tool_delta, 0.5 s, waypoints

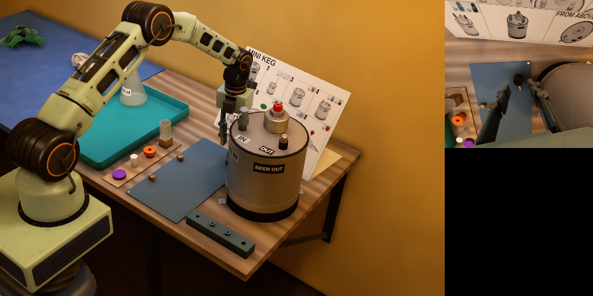R 74 934 1294, 1 100 -1, 90 -1 -43, 46. Base. Camera 1813, 3 60 80, 100 -5 0

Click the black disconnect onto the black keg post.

R499497551501501501490 B500500500
